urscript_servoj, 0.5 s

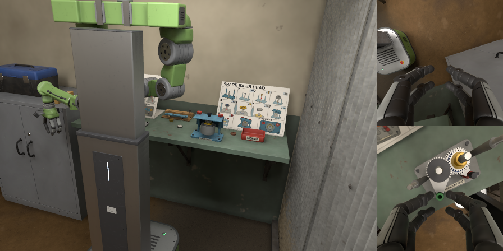R joints -59 12 56 39 128 135 -55, 345 236 105, 3 -2 -100, -44 -90 1, 22, tips 18 -19 146, 18 19 146, -18 18 146, -18 -19 147. L joints 80 -17 49 69 136 126 -55, 146 572 -12, 0 0 -100, 34 94 0, 24, tips 19 20 146, 18 -20 147, -18 -20 147, -18 19 147. Torso joints 737. Base. Camera -989 -559 626, 89 25 -37, 28 -96 4
servoj([-1.0379, 0.2036, 0.9717, 0.6762, 2.2302, 2.3509, -0.9661]) # right
rq_move(210) # right
set_thumb([0.018, -0.019, 0.146]) # right
set_index([0.018, 0.019, 0.146]) # right
set_middle([-0.018, 0.018, 0.146]) # right
set_ring([-0.018, -0.019, 0.147]) # right
servoj([1.3995, -0.2918, 0.8501, 1.2016, 2.3723, 2.1916, -0.9515]) # left
rq_move(207) # left
set_thumb([0.019, 0.020, 0.146]) # left
set_index([0.018, -0.020, 0.147]) # left
set_middle([-0.018, -0.020, 0.147]) # left
set_ring([-0.018, 0.019, 0.147]) # left
set_torso([0.737])
set_base([0.000, 0.000, 0.0000])

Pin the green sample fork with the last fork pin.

servoj([-0.9123, 0.0289, 1.2807, 0.6508, 2.0928, 2.5423, -1.2235]) # right
rq_move(206) # right
set_thumb([0.018, -0.020, 0.147]) # right
set_index([0.018, 0.020, 0.146]) # right
set_middle([-0.018, 0.020, 0.146]) # right
set_ring([-0.018, -0.020, 0.146]) # right
servoj([1.3991, -0.2928, 0.8507, 1.2025, 2.3719, 2.1920, -0.9513]) # left
rq_move(208) # left
set_thumb([0.018, 0.020, 0.147]) # left
set_index([0.018, -0.020, 0.146]) # left
set_ring([-0.018, 0.020, 0.147]) # left
set_base([0.000, 0.000, 0.0001])
